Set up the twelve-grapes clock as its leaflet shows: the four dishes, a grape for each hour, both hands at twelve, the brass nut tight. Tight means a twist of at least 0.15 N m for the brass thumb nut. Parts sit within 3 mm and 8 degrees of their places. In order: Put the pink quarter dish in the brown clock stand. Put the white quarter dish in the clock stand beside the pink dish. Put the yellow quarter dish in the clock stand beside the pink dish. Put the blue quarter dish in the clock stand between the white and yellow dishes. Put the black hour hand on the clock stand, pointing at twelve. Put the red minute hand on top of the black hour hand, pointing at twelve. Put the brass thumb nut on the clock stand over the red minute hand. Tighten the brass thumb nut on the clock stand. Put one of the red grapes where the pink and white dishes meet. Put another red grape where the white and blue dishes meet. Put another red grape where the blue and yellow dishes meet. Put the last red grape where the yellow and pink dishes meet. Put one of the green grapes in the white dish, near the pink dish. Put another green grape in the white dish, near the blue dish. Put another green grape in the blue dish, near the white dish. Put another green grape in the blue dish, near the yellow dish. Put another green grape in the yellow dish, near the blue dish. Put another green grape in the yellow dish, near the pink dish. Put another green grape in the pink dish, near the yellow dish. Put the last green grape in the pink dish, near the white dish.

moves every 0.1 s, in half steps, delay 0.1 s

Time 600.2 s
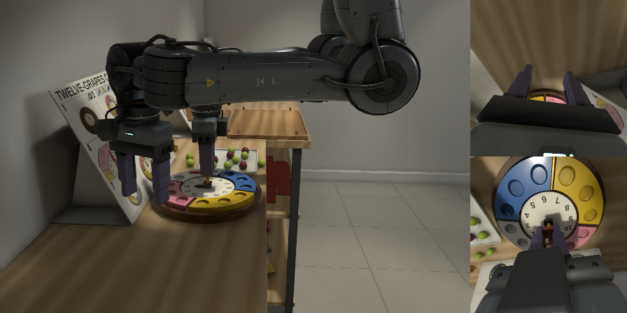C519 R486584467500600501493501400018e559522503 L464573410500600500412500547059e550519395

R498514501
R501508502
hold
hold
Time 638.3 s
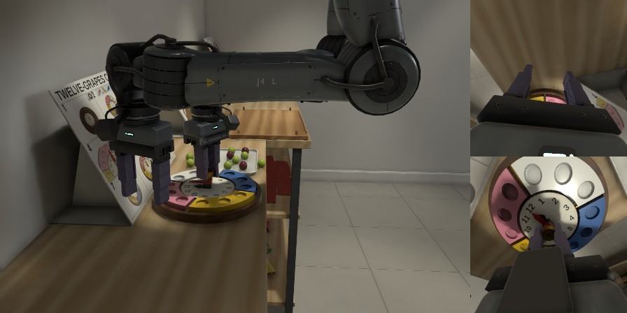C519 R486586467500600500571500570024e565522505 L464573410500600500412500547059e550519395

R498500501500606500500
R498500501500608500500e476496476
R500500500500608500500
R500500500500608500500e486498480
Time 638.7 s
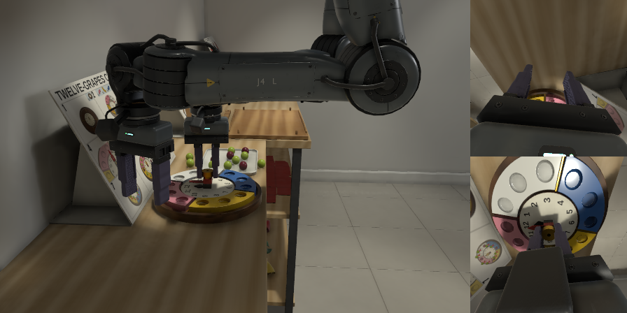C519 R486586467500600500600500495024e561522501 L464572410500600500412500547059e550519395

R500500500500598500500e495498494
R500500500500582500500e500500500
R500500500500572500500e500500503
R500500500500570500500
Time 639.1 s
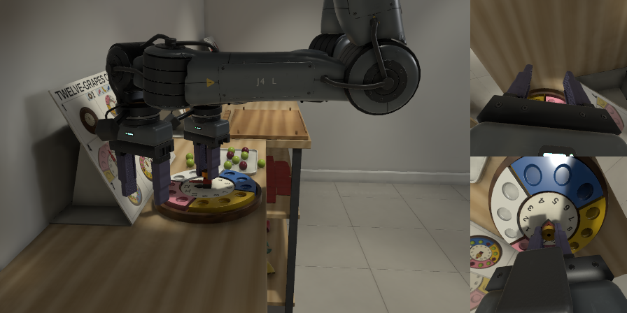C519 R486586467500600500574500433024e559522499 L464573410500600500412500547059e550519395

R500500500500554500500e499500498
R500500500500528500500
R501500502500508500504
hold
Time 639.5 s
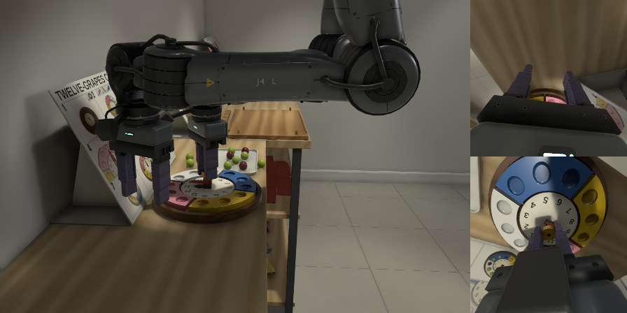C519 R486586467500600500550500413025e559522499 L464573410500600500412500547059e550519395

hold
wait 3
R501500502500502500514
R501500502500502500512
hold
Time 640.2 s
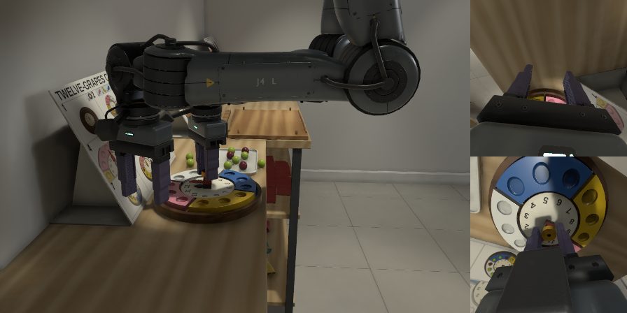C519 R486586467500600500550500413039e559522499 L464573410500600500412500547059e550519395

hold
R499488498500496500500
R499470498500490500500
R498468501500472500500e486500551
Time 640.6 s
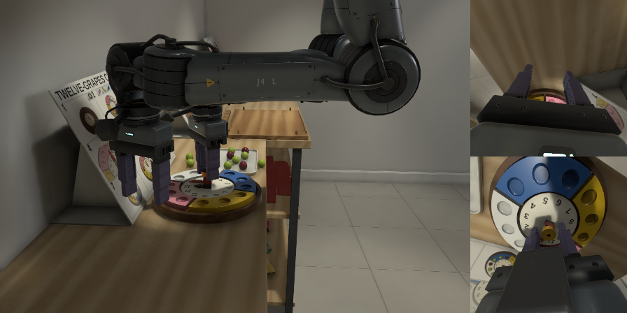C519 R486585467500600500550500414037e559522500 L464573410500600500412500547059e550519395

R500478503500446500500e504500536
R503486500499430498500e511500519
R502490499499424498500e513500512
R500492500500422500500e513500510
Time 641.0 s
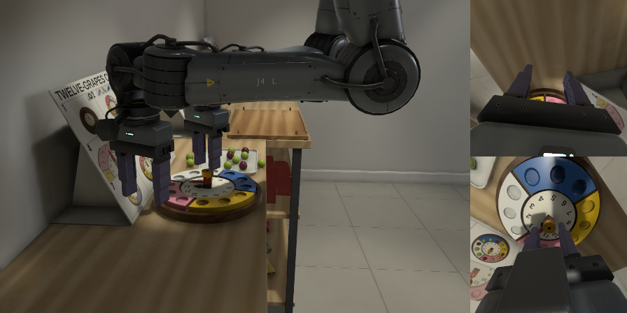C519 R486579467500600500578500437037e558522508 L464573410500600500412500547059e550518395

R500492500500422500500e515500508
R500490500500424500500
R500490500500426500500
R500492500500438500500
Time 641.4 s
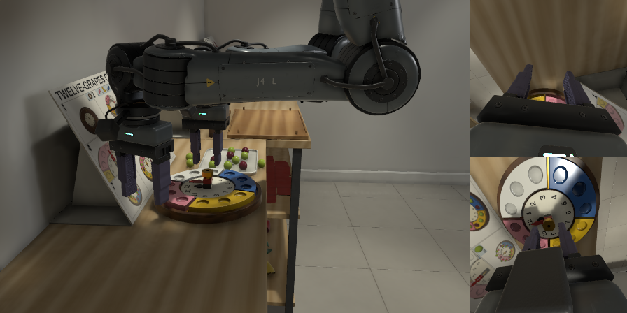C519 R486577467500600500600500492037e560522510 L464573410500600500412500547059e550519395

R500496500499456498500
R500498500499476498500
R500500500500490500500
hold
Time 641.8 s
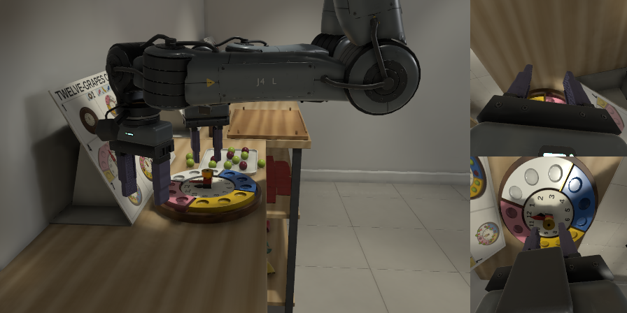C519 R486576467500600500596499527037e562522511 L464573410500600500412500547059e550519395

hold
hold
B496502500
B486509500
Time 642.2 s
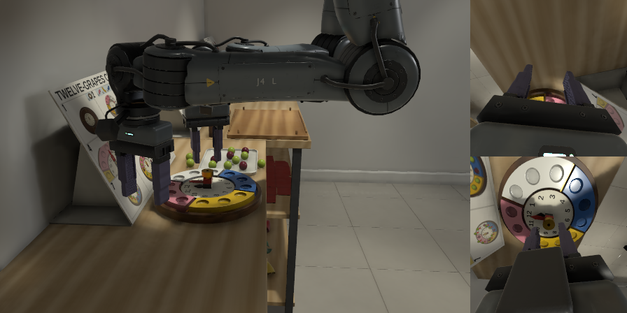C519 R486576467500600500596500528037e562522511 L464573410500600500412500547059e550519395

B474519500
L505500493499500498500 B466524500
B467524499
L500500503 B476517499
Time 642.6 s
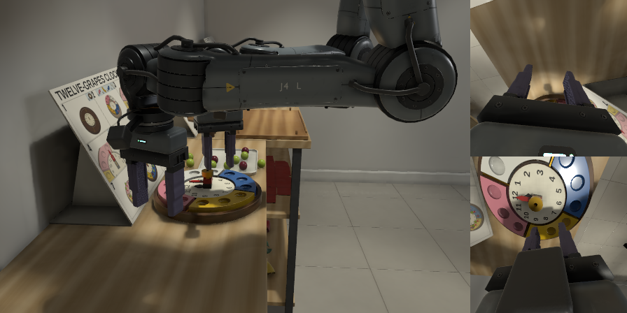C519 R495576455500600500596500528037e569522501 L473572398500600500412500547059e557519385

B490507500
hold
hold
hold
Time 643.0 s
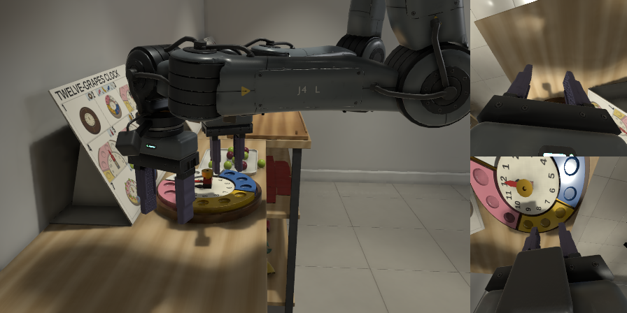C519 R497576452500600501596500528037e574522495 L475572394500600500412500547059e562519379

hold
hold
hold
R504502526500492500503
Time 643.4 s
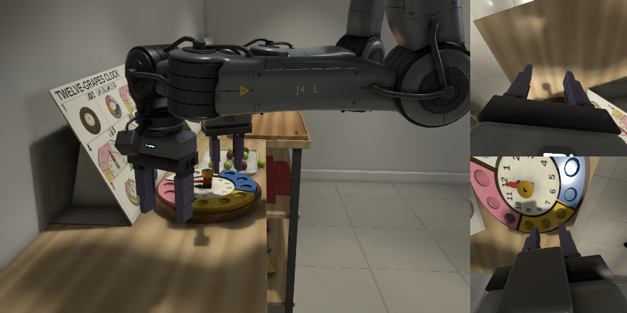C519 R497576452500600500596500528037e573522495 L475572394500600500412500547059e561519379

R509506553500480500500
R513508573500468500500
R514508583500458500496
R513508586500450500500
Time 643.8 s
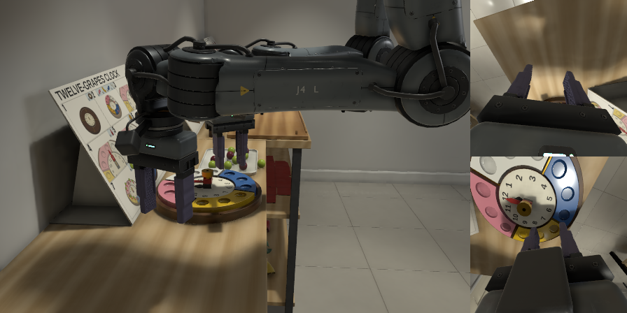C519 R500578464500600500589500545040e580522497 L476572394500600500412500547059e561519379

R513508586500446500500
R514508583500446500505
R512508582500444500500
R512510582500444500500
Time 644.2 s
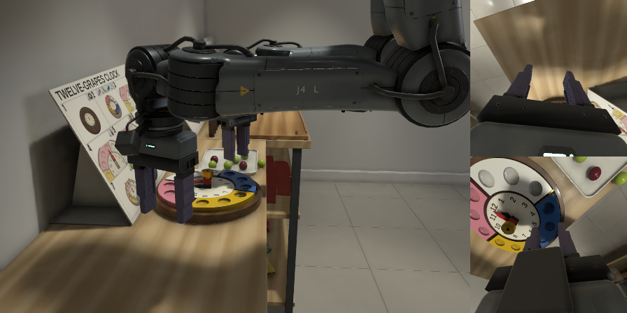C519 R503579483500600500564500577035e591521495 L476572394500600500412500547059e561519379

R514508583501446502500
R515510585501448502500
R515514585500450500500
R512522572502458499500
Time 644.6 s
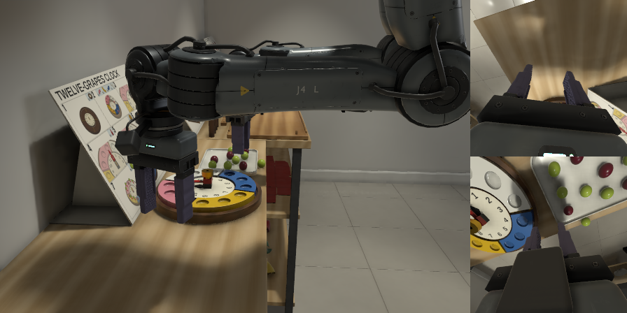C519 R506582501500600500528500596035e595520489 L476572394500600500412500547059e561519379

R507530554503470500500
R503528531500482500500
R502520511500490500500
R498512501
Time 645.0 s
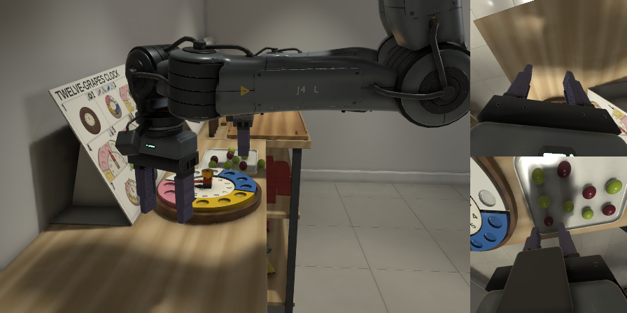C519 R507587511500600499508501600035e593521485 L476572394500600500412500547059e561519379

hold
R500500500
hold
R500504500
R500522500
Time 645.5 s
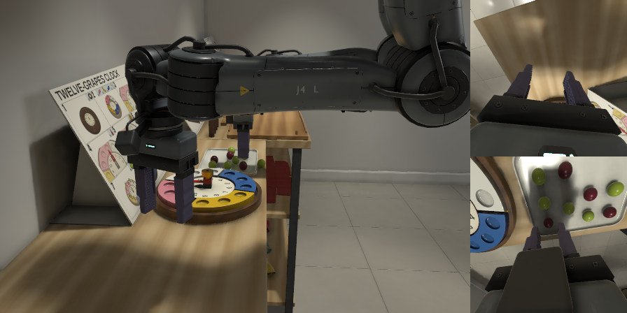C519 R507588511500600500507500600035e593521486 L476572394500600500412500547059e561519379

R497538500
R499538498
R500528500
R500514500
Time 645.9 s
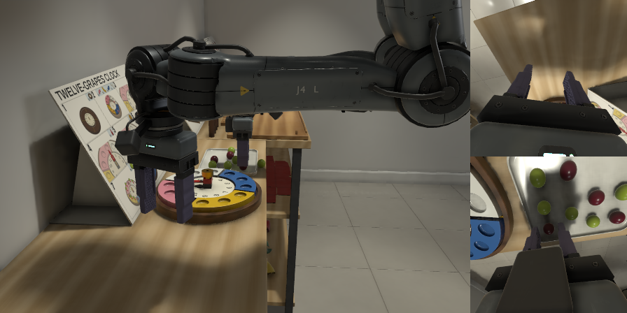C519 R507595511500600500507500600035e592521487 L476572394500600500412500547059e561519379

R500504500
hold
hold
R500500500500500500485
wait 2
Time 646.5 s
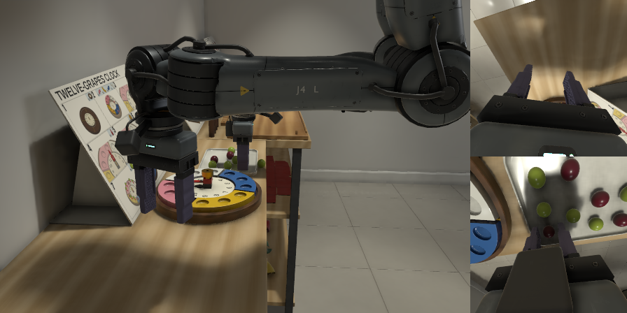C519 R507597511500600500507500600035e592521487 L476572394500600500412500547059e561519379

hold
hold
hold
R500490500500500500497
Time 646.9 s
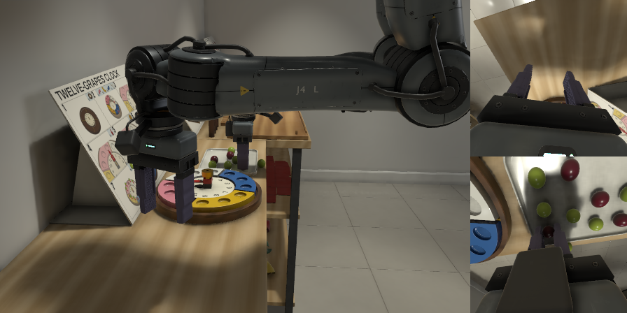C519 R507597511500600500507500600022e592521487 L476572394500600500412500547059e561519379

R500474500
R490454488
R471438469
R446444449
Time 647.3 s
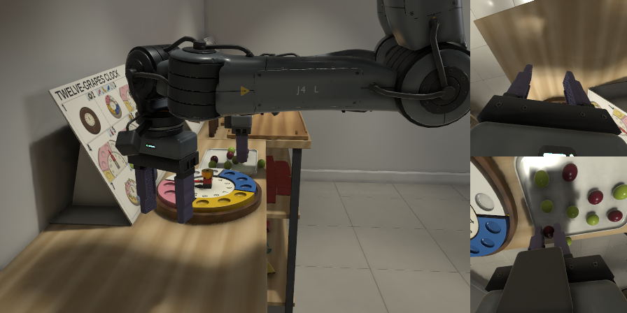C519 R505589509500600500507500600021e592521487 L476573394500600500412500547059e561519379

R426470429
R418492417
R416498414
R414500415
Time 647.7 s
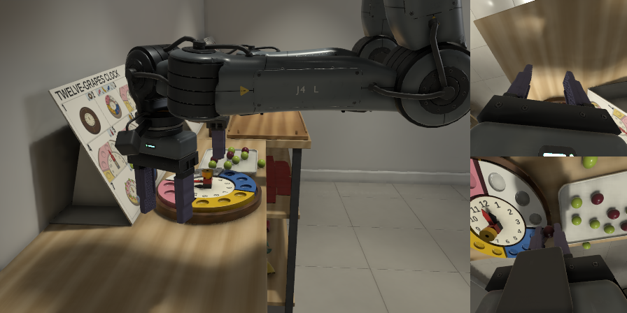C519 R489584494500600500507500600021e582522491 L476572394500600500412500547059e561519379

R413500414
R418500417
R425502425
R442506442
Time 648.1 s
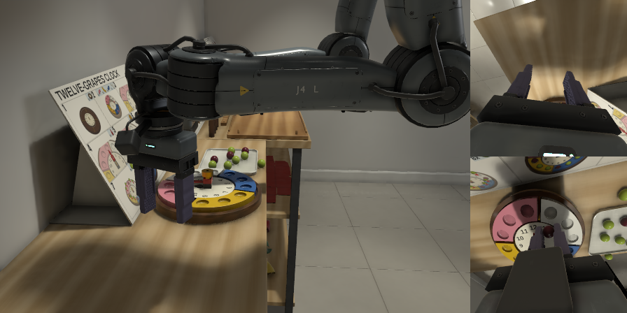C519 R471584475501600500507499600021e562521489 L476572394500600500412500547059e561519379

R466510466
R487512485
hold
hold
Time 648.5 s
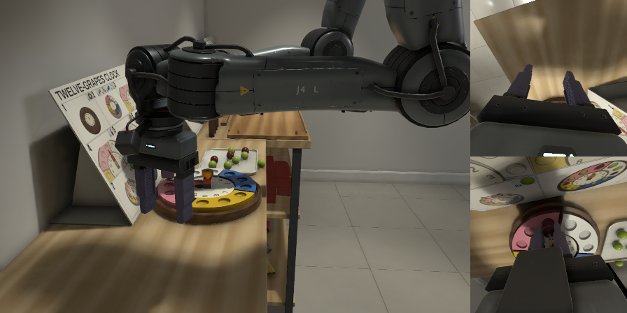C519 R464586468500600500507500600021e552518485 L476572394500600500412500547059e561519379

hold
hold
R498512501
R498524501
R500524500
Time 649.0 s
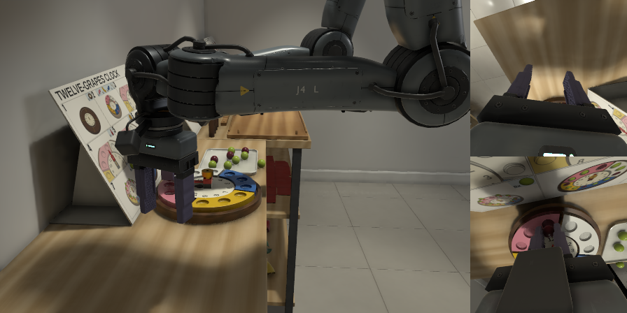C519 R464588469500600500507500600021e552518485 L476572394500600500412500547059e561519379

R500520500
hold
R500502500
hold
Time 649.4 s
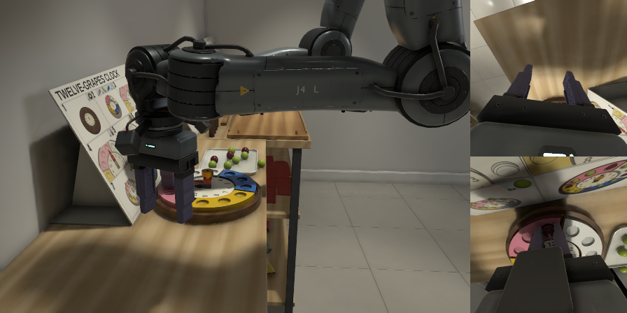C519 R464591469500600500507500600021e551518484 L476572394500600500412500547059e561519379

hold
R500500500500500500508
hold
hold
hold
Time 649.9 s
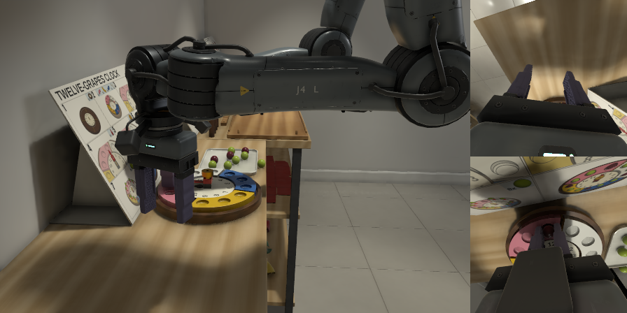C519 R464591469500600500507500600028e551518484 L476572394500600500412500547059e561519379

R500496500
R502474506
R509452516
R520454548
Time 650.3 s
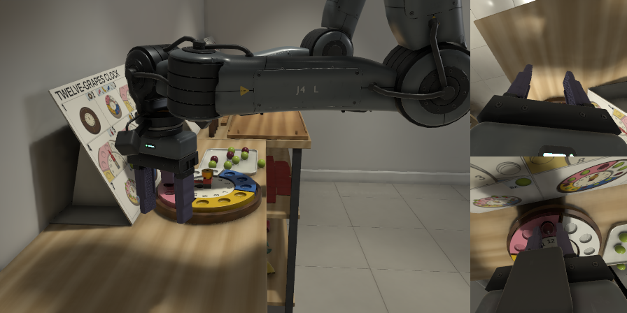C519 R464587470500600500507500600029e552518485 L476572394500600500412500547059e561519379

R534468582
R542484601
R545494604
R545500604
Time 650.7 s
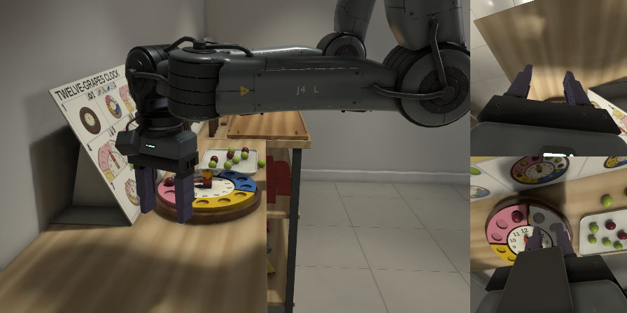C519 R472581488500600500507500600029e561521489 L476572394500600500412500547059e561519380

R545502604
R543502605
R542504601
R537516589
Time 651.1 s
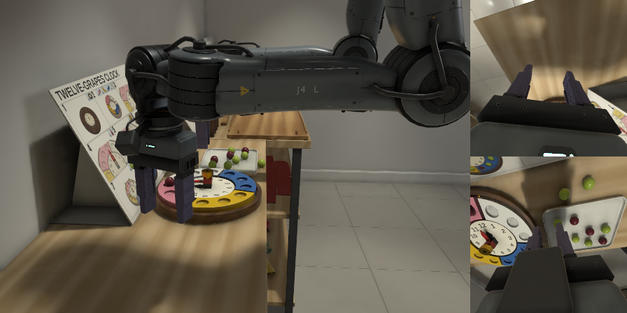C519 R482581511500600500507500600029e570522492 L476572394500600500412500547059e561519379

R529530570
R517534538
R506528513
R501516502
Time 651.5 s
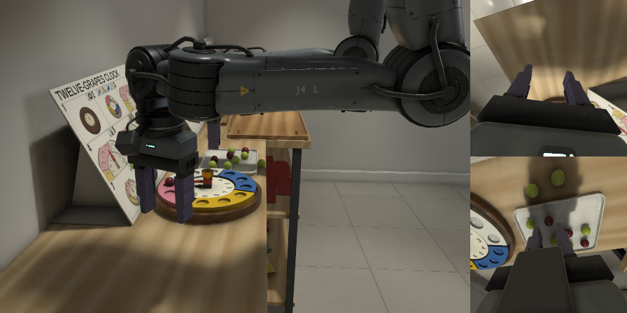C519 R487587523500600500507500600029e572522492 L476572394500600500412500547059e561519379

hold
hold
R499522498
R497544500
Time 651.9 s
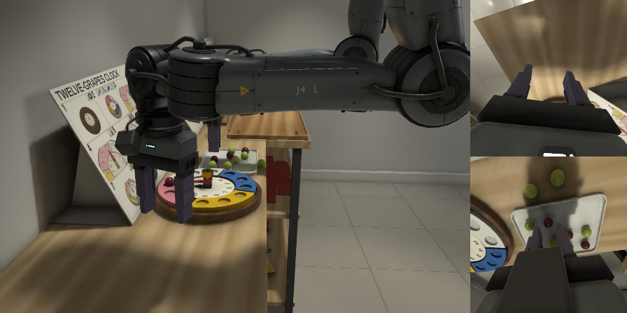C519 R487589523500600500507500600029e572522493 L476572394500600500412500547059e561519379

R497542500
R498528501
R500514500
hold
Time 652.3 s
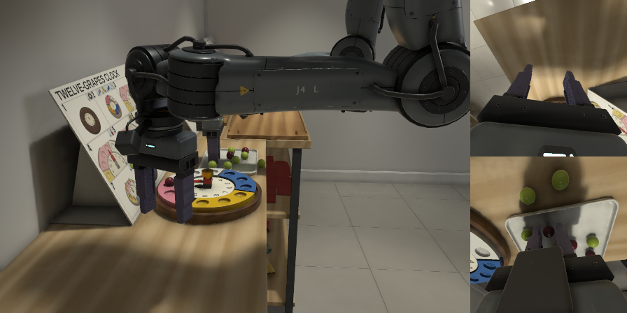C519 R487597523500600500507500600029e570522494 L476572394500600500412500547059e561519379

hold
hold
R500500500500500500491
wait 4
R500500500500500500497
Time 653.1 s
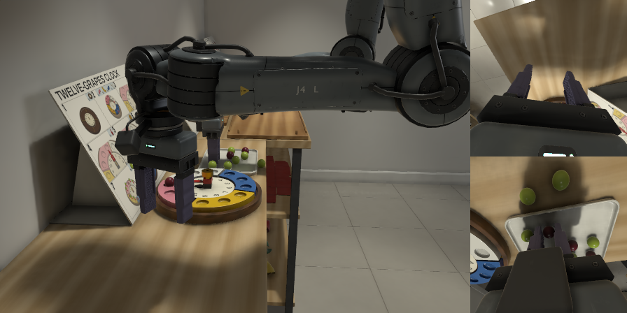C519 R487597523500600500507500600022e570522494 L476572394500600500412500547059e561519379

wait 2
R500490500
R500474500
R500456484
R502438456
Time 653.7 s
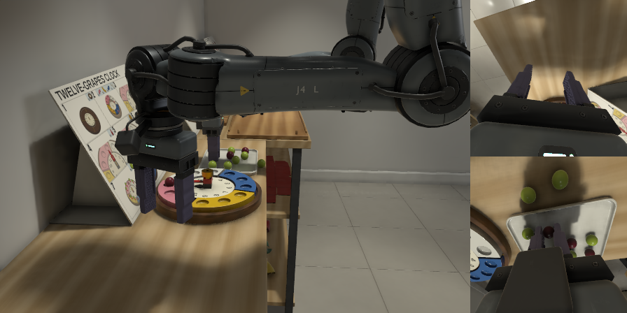C519 R487594523500600500507500600021e571522494 L476572394500600500412500547059e561519379

R503444424
R504472397
R503494387
R502502392
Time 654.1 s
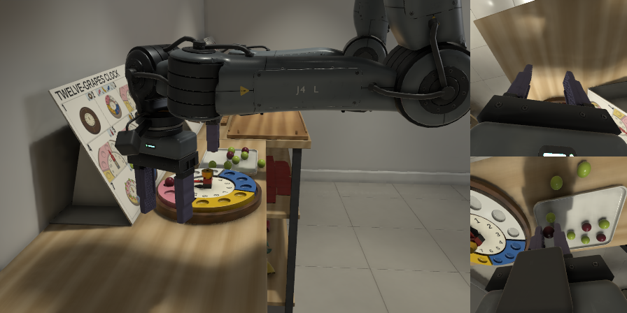C519 R487584508500600500507500600021e576522491 L476572394500600500412500547059e561519379

R503508418
R502514453
R501512480
hold
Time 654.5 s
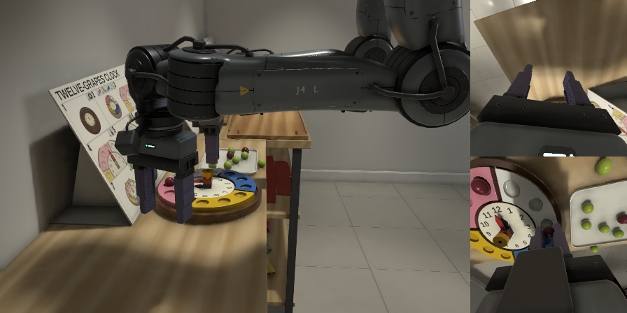C519 R488586490500600501507499600021e578522491 L476572394500600500412500547059e561519379

R500502497
hold
R500500500
R498506501
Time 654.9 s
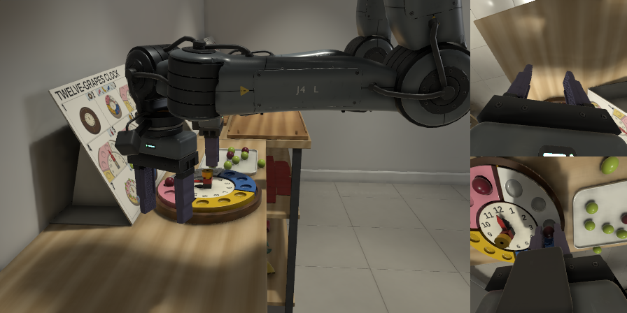C519 R488586489500600500507500600021e578522491 L476572394500600500412500547059e561519379

R500516500
R499522498
R499522498
R500514500
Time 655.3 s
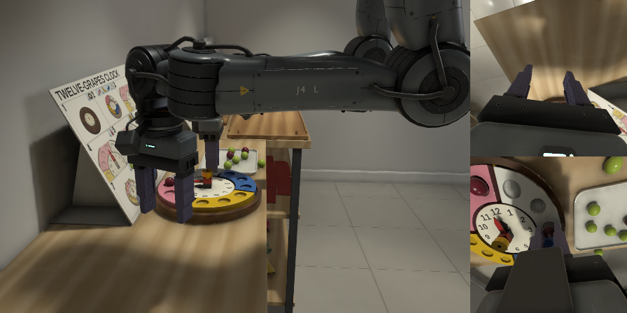C519 R488589489500600500507500600021e577522490 L476572394500600500412500547059e561519379

R500506500
hold
R500500500
hold
R500500500500500500508
hold
